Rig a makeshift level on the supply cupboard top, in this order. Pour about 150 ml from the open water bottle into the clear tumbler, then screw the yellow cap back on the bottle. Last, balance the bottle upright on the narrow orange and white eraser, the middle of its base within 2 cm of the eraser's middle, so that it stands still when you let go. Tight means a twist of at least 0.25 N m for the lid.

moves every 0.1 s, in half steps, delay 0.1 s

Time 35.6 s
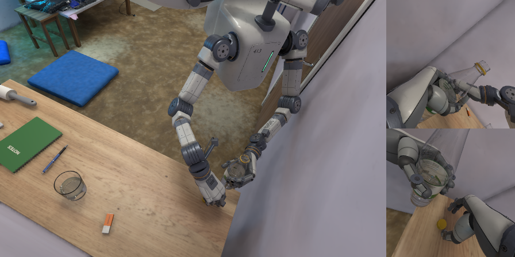C553 R542682312500600500577500436052t515514624i524580625m506580625r490540567l478539559e511656387 L557664325406498466466503594032t515490625i521439624m504446625r487441621l472429609e636658414

hold
Le493506507
hold
hold
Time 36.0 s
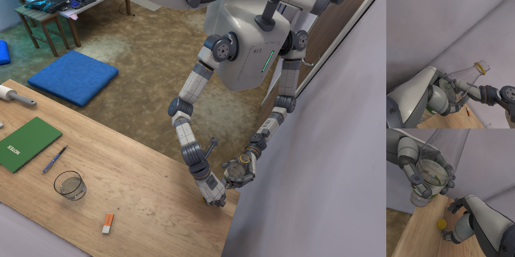C553 R542682312500600500577500436052t515514624i524580625m506580625r490540567l478539559e511656387 L557665325406498466466503594032t516489625i521439624m504446625r487441621l472429609e633661417

hold
R498510500t500501500
R496522501i500499500m500499500
R494528501
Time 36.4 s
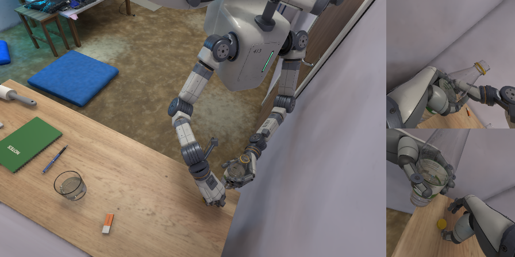C553 R541683312500600500577500436052t515514624i524580625m506580625r490540567l478539559e511656387 L557665325406498466466503594032t516489625i521439624m504446625r487441621l472429609e633661417

R496528501
R498528500
R498526502
R498522502
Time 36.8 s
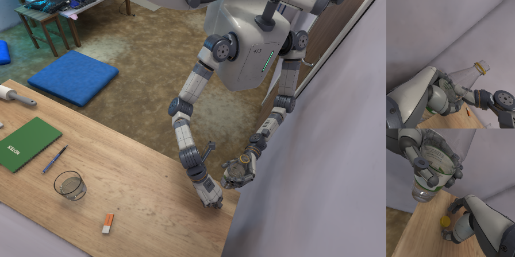C553 R541689312500600500577500436050t515514624i524580625m506580625r490540567l478539559e511658389 L557665325406498466466503594032t516489625i521439624m504446625r487441621l472429609e633661417

R500516500
R500510500
hold
hold
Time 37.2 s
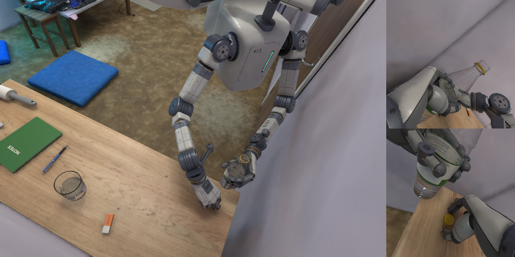C553 R540693312500600500577500436050t515514624i524580625m506580625r490540567l478539559e512658390 L557665325406498466466503594032t516489625i521439624m504446625r487441621l472429609e633661417

Rt500505500i500495500m500495500 L500500500t500491500l500501500
hold
Ri500495500m500495500
Rt500504500i500495500m500495500
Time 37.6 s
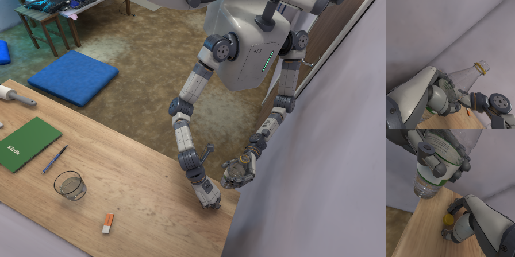C553 R540693312500600500577500436044t515517624i524576625m506576625r490540567l478539559e511658390 L557664325406498466466503594032t515489624i521439624m504446625r487441621l472430609e633661417

Rt500504500i500496500m500495500
Rt500504500i500496500m500495500
Rt500505500i500496500m500495500
Rt500505500i500496500m500495500
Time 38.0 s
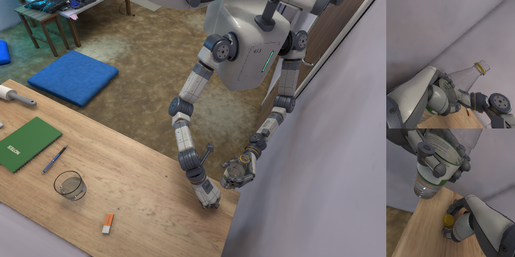C553 R540693312500600500577500436036t515519624i524571625m506570625r490540567l478539559e511658390 L557665325406498466466503594032t515489624i521439624m504446625r487441621l472430609e633661417

Rt500505500i500496500m500495500
Rt500506500i500496500m500495500
Rt500506500i500496500m500495500
Rt500501499i500496500m500500499
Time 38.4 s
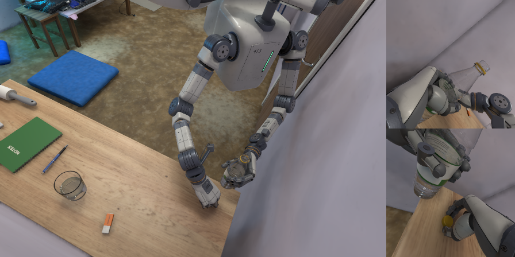C553 R540692312500600500577500436028t515522625i524566625m506564626r490540567l478539559e511658390 L557665325406498466466503594032t515489624i521439624m504446625r487441621l472430609e633661417

Rt500504499i500499500m500498499r500500499
Rt501512498i499497499m500495498r500500498l500500499
Rt501520496i499494498m499491497r500500497l501500497
Rt502524494i499491497m499489496r500500497
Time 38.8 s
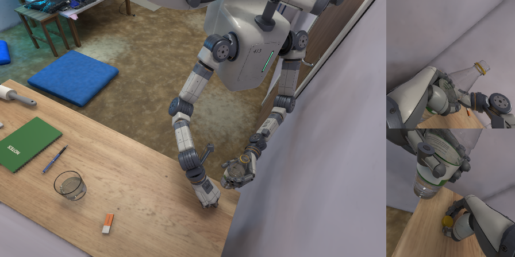C553 R540692312500600500577500436026t515523625i524564625m506563625r490540566l478539559e511658390 L557665325406498466466503594032t515489624i521439624m504446625r487441621l472430609e633661417

Rr500500497l501501497
Ri499490497r500500497
Rr500500497l500501498
Rr500500497l500500498 Lt500490500m501505498r501502500l500502500
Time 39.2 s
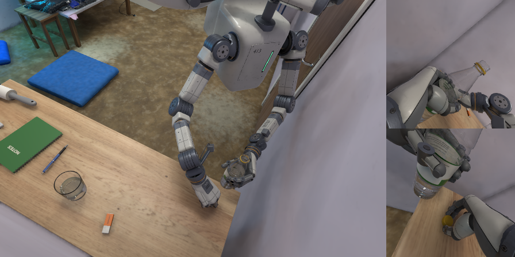C553 R540692312500600500577500436024t515525625i524564625m506563625r490540562l479540555e511658390 L557665325406498466466503594032t515489624i521439624m504446625r487441621l472430609e633661417

hold
R502498500r500501497l500501498
R502482500
R502460500500498500500
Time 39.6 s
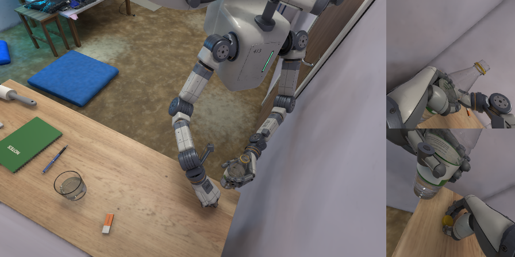C553 R540692312500600500577500436023t515525625i524563625m506563625r490540559l479540553e511658390 L557665325406498466466503594032t515489625i521439624m504446625r488441622l472430609e633661417

R504430503500492500500t501522494r500501499l500501498
R513406508500486500500
R522394515500476498500
R531386522500468498500r500501499
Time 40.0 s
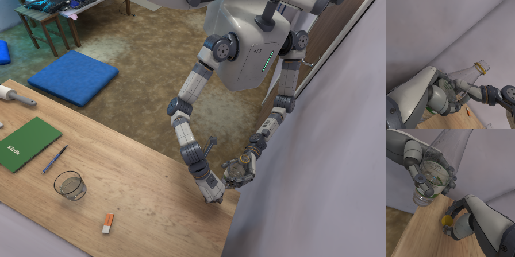C553 R542679313500600500580500440023t515525625i524564625m506563625r490541557l478542551e510655386 L557665325406498466466503594032t515489625i521439624m504446625r488441622l472430609e633661417

R535384524500464500500
R536384526502460500500e491432445
R540388529502456500500e479416448
R542394533500454500500e486412453
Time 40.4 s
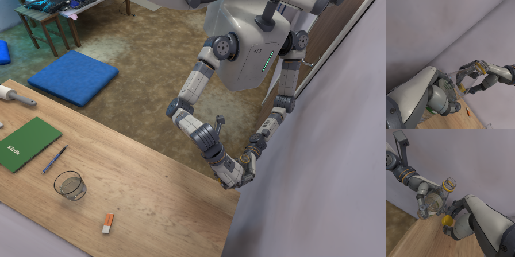C553 R549653318500600500593500464023t515525625i524564625m506563625r490542556l478542550e509643375 L557665325406498466466503594032t515489625i521439624m504446625r488441622l472430609e633661417

R549398536500448498500e504414453
R551412538502444498500e521424457
R545442535502452500500e524446469 Lt502490500i500503499m500504498r500503499
R536472528500464500500e518468482 Lt503489500m500503499
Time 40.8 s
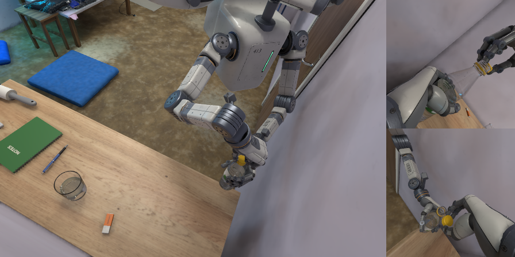C553 R559632326500600500600500501023t515525625i524563625m506563625r490542556l478542550e509625365 L557664325406497466466504594032t514490624i521440624m504446625r488441622l472429609e633661417

R520504514500480498500e499486496 Lt502490500
R506522503e485496506 L500500500502500500500l500502500
R500518500e487500506 Lt500491500m500504498
R500506500e494500503
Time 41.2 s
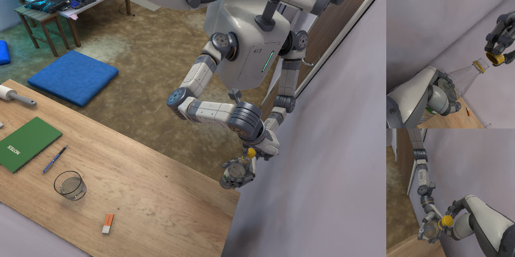C553 R564631329500600500598500518023t515525625i524563625m506563625r490542556l478542550e509621364 L557665325406498466466503594031t516489624i521439624m504446625r488441622l472430609e633661417

hold
hold
R499502504483500496500
R497504506467500492500
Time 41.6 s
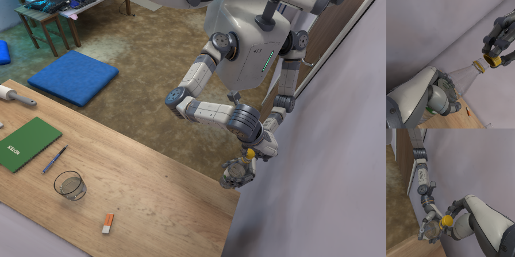C553 R564631329500600500598500518023t515525625i524563625m506563625r490542556l478542550e509621364 L557665325406498466466503594031t516489624i521439624m504446625r488441621l472431609e633661417

R495506511461500491500
R495508511463500493500
R497508506477500495500
R500506500 Lt499491499l501502499
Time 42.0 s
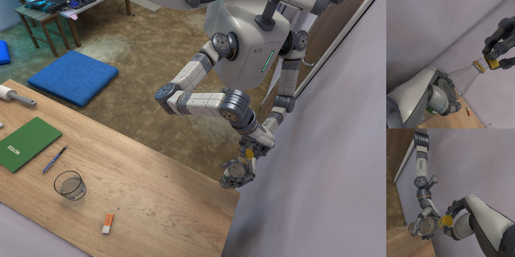C553 R564633330505596473598500518023t515525625i524563625m506563625r490542556l478542550e499624371 L557665325406498466466503594031t516489624i521439624m504446625r488441621l472431609e633661417

R501504496
R501502494
R501500494
R503498494502500502500
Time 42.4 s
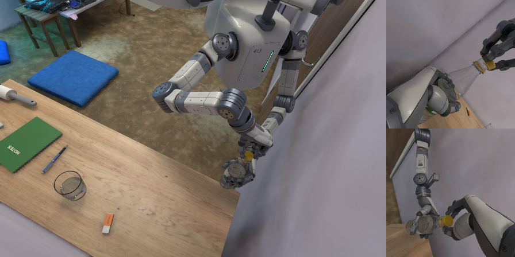C553 R564633329506595470598499518023t515525625i524563625m506563625r490542556l478542550e498625372 L557665325406498466466503594030t516488624i521439624m504446625r488442621l472431609e633661417

R503500492517500504500
R501502490533500506500 Lt499484498i500511499m501511498l501501500
R503504490539500509500 Li500513498m501512498
R503506490537500509500
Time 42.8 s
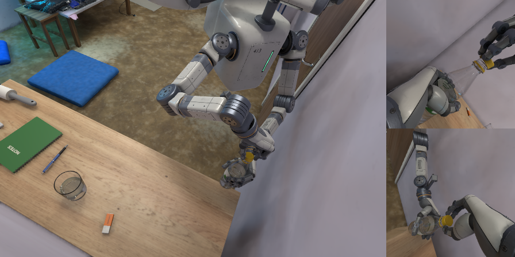C553 R564634328504598482598499518023t515525625i524563625m506563625r490542556l478542550e503624368 L557665325406498466466503594029t516487624i521439625m504447625r488442621l472431609e633661417

R501508496523500505500i497490497r499501500 Li499511497
R498510502
R498508502
Li500511497
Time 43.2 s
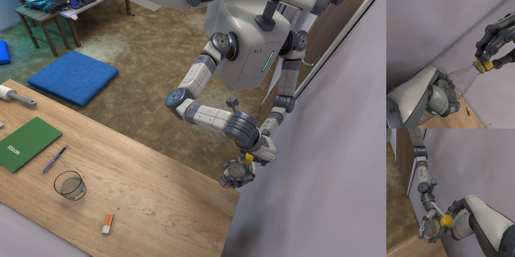C553 R564635328501600501598499518023t515525625i523564625m506563625r490543556l478542550e509623365 L557665325406498466466502594026t515487623i521441625m504450627r488443621l473432609e633661417

hold
hold
R500504500500516500500t501525492i498487495m500489495 Li499510497
R500504498500534500500t502533487i498483493m500485493
